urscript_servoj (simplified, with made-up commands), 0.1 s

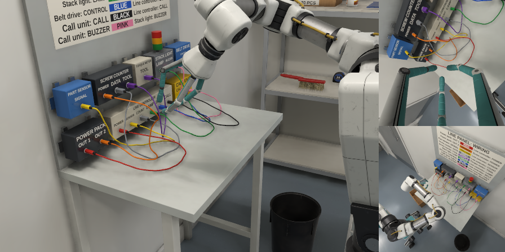R joints 111 26 -80 117 -112 95 82, 560 25 220, 64 6 -77, -76 -7 -64, 30, tips 0 -22 200, 19 11 199, -18 11 199. Torso joints 245. Base. Camera -56 759 584, 54 -73 -41, -81 -58 -4
servoj([1.9444, 0.4622, -1.3887, 2.0358, -1.9501, 1.6600, 1.4302])
rq_move(211)
set_thumb([0.000, -0.022, 0.200])
set_index([0.019, 0.011, 0.199])
set_middle([-0.018, 0.011, 0.199])
set_torso([0.245])
set_base([0.000, 0.000, 0.0000])

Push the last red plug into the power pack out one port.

halt
